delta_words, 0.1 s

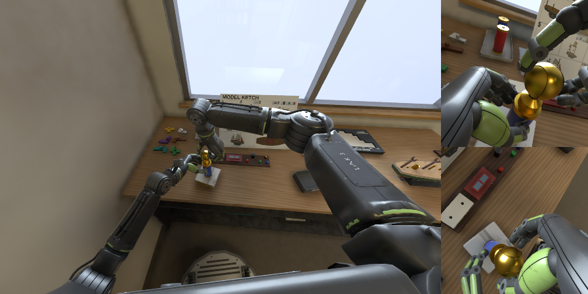R -57 483 392, -46 89 3, 89 46 -5, 54, tips 15 13 125, 24 82 125, 6 82 125, -10 40 66, -21 39 59. L -74 557 389, 78 59 21, 26 0 -97, 38, tips 16 -24 124, 21 -75 125, 4 -78 125, -12 -82 122, -27 -83 110. Base. Head -5 48. Camera 668, 0 74 67, 100 0 0

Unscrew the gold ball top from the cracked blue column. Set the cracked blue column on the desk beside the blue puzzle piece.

R down 4 near 1 tipaway 0 open 2t500499500i500501500m500500500r500500500l499500499 L right 4 down 3 away 1 tipaway 0 open 16t499512501i500495500m500497501r500500500l500500500 B500500500
